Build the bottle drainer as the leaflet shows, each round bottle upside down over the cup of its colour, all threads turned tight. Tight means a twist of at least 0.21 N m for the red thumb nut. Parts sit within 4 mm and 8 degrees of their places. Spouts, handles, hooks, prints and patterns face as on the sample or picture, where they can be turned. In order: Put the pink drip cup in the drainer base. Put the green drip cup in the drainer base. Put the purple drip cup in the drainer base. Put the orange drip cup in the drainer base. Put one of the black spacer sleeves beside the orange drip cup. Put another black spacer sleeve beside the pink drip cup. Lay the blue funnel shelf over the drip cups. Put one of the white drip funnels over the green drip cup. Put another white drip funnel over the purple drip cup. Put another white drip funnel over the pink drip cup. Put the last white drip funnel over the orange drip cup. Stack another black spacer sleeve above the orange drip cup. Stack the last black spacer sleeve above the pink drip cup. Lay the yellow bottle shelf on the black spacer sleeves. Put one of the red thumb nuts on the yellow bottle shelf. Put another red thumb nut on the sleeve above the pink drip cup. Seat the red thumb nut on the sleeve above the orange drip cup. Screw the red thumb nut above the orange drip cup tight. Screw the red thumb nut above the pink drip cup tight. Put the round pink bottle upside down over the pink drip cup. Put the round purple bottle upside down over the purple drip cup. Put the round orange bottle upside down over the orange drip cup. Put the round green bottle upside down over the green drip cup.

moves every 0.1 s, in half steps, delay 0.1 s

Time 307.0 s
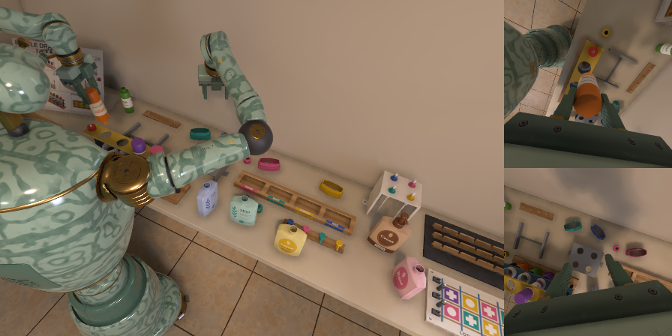C548 R480646461495595530599501514062e514624386 L380648445507600501519498598043e309577424

L497532493
L500518497499500502500
hold
hold
hold
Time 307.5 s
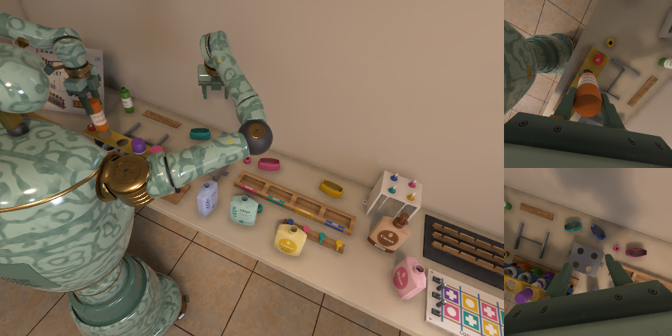C548 R480646461495595530599501514062e514624386 L379656444499600500514500599043e313579427

hold
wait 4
L499514494
L499528494500502500500
L500534497
L500534497
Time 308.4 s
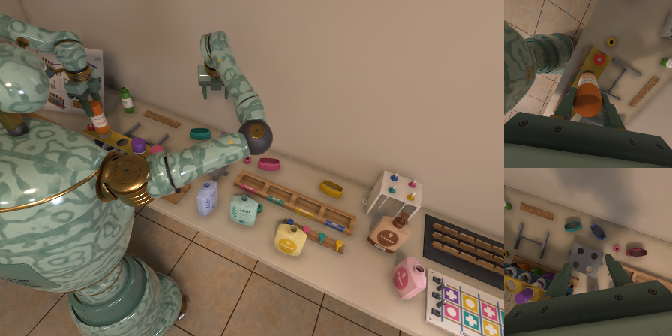C548 R480646461495595530599501514062e514624386 L379659443500600500515500599043e313580428

L500526497
L498518499
L498510499
hold
hold
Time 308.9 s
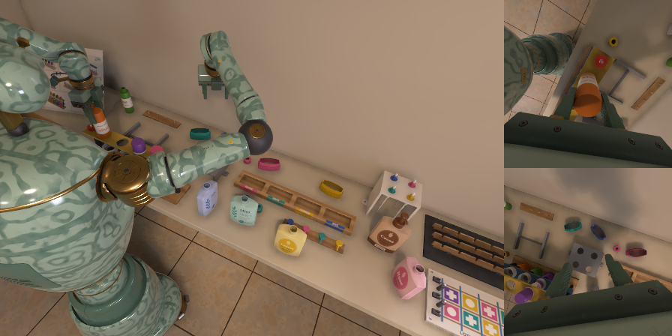C548 R480646461495595530599501514062e514624386 L379665443500600500515500599043e314582431

hold
L500510500
L500526500
L500546500
L500558500
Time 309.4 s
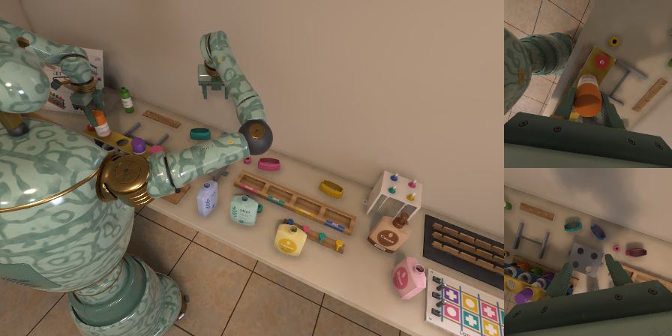C548 R480646461495595530599501514062e514624386 L379669443500600500515500599043e315583432

L500550497
L500534497
hold
L500502500
hold
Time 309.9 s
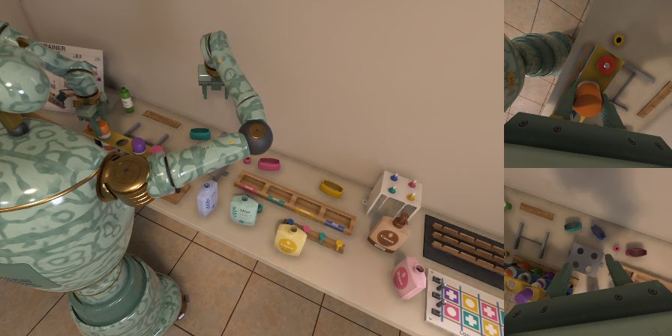C548 R480646461495595530599501514062e514624386 L379679443500600500515500599043e318587436

hold
L498504499
L498510499
L500512500
L501510498
L500506497
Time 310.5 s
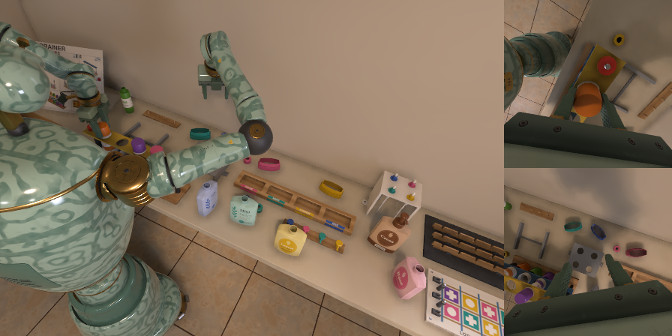C548 R480646461495595530599501514062e514624386 L379681443500600500515500599043e318588436

L498502499
hold
hold
hold
hold
L500500500500500500515
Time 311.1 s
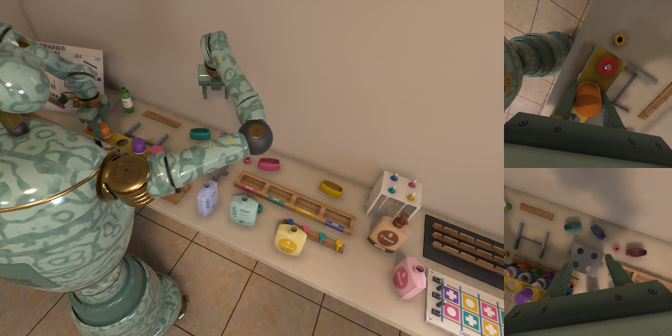C548 R480646461495595530599501514062e514624386 L379682443500600500515500599043e319589437

hold
hold
hold
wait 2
L500484497
L500466500
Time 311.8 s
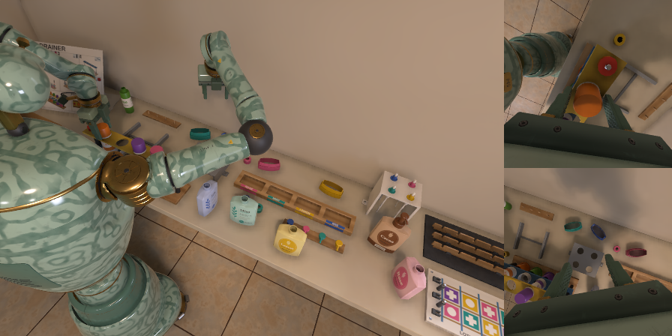C548 R480646461495595530599501514062e514624386 L379682443500600500515500599058e319589437

L499440502500502500500
L497418508500504500500
L496420527504514501500
L492438549507526500504
L490472576509538501500
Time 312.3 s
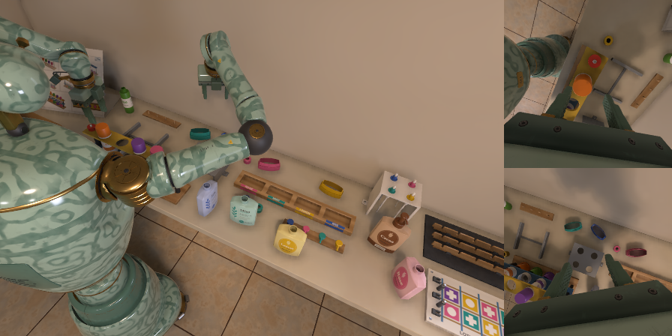C548 R480646461495595530599501514062e514624386 L379664448500600502523498597059e314583431

L486504596513548502500
L485526607515552503500
L484534612517554504500
L483538610518556506500
L484538612518556506500
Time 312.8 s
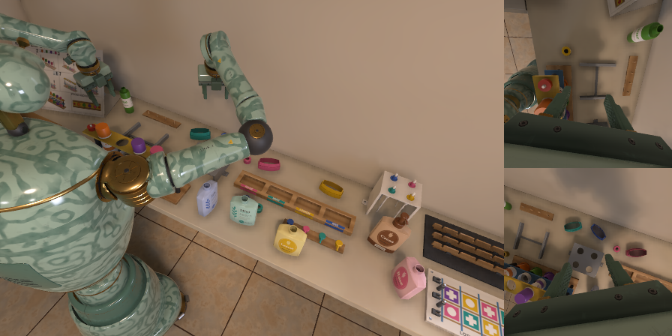C548 R480646461495595530599501514062e514624386 L375667474502599513564489576062e313589436

L483538613517554507500e504554535
L483538613517554510500e508556533
L483538613519554511500
L484536612521554512500
L486536610520554514500
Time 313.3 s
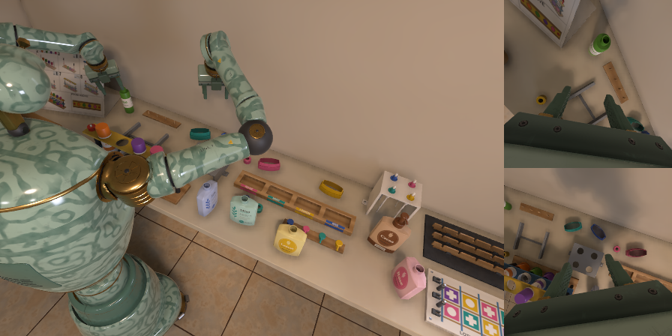C548 R480646461495595530599501514062e514624386 L370677505504597526594487533062e315603445

L485536607518552516500
L487534601518548513500
L489528588516542512500
L492522563513530509500
L496512537510518507500
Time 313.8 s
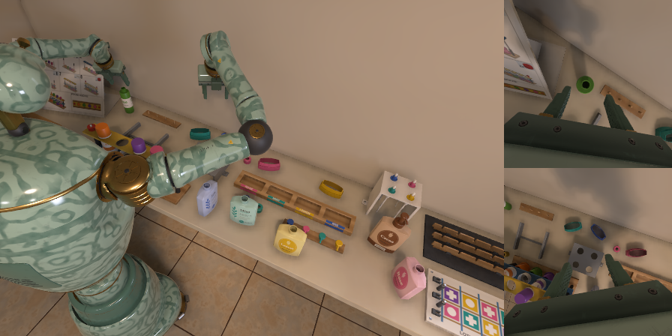C548 R480646461495595530599501514062e514624386 L367686532507593537599497488062e323620451

L499506519
L501502506
hold
hold
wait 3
L498508499
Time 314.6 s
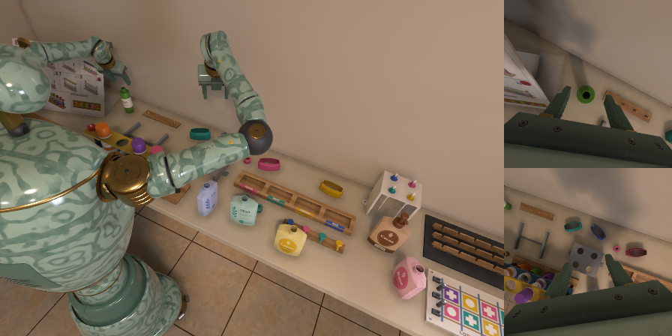C548 R480646461495595530599501514062e514624386 L366687535507592539599500483062e327624452

L500520500
L501536498500502500500
L501548498
L498554499
L500552500
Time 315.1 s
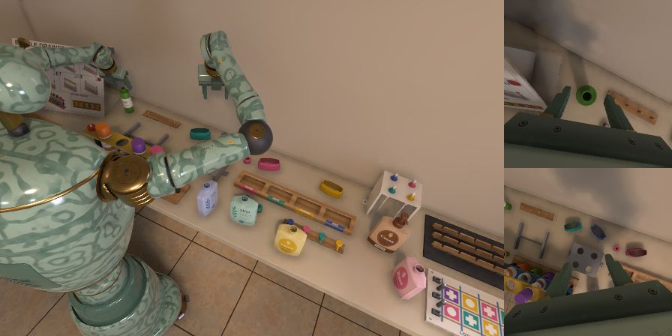C548 R480646461495595530599501514062e514624386 L367694535507592539598500482062e327628453

L500540500
L500524500
L500512497
hold
L500498500
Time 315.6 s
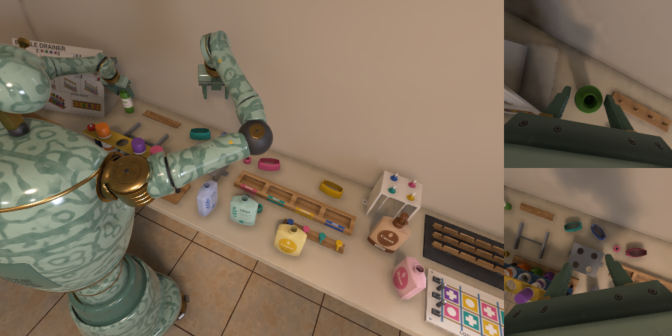C548 R480646461495595530599501514062e514624386 L367704535507592539598499482062e328634453

L500498500501500498477
hold
L498498499
hold
hold
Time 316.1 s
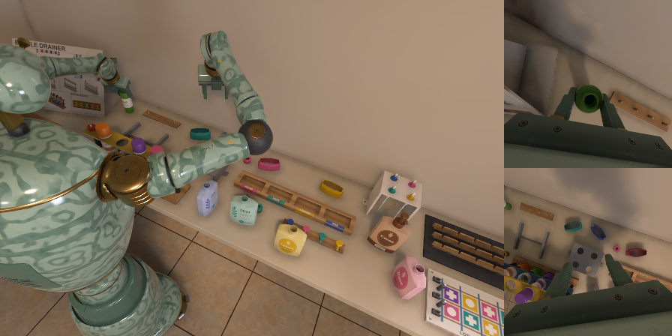C548 R480646461495595530599501514062e514624386 L367704535508591540598499482043e328634453

hold
R489496502501498506506 L500484500
R475494504501496513500 L500466497498498499500
R456490510503492524500 L504446488494494491500
R436484514504490535500 L511432478490488483500
R418478518506486543500 L517436466485482472500
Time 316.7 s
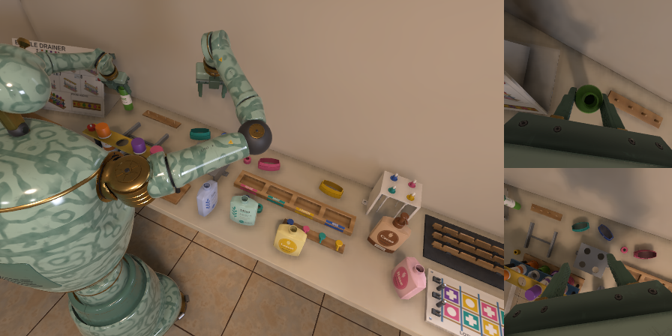C548 R475645462484594530598511517068e513625388 L367697534510592538599496485043e326630453

R409476521506484551500 L522446455481476462500
R404474520506484553500 L525452451478472455500
R404472520508484555500 L526450450476470454500
R406472519508484555500 L527450448474470454500
R408470518506484553500 L528450446471472458500
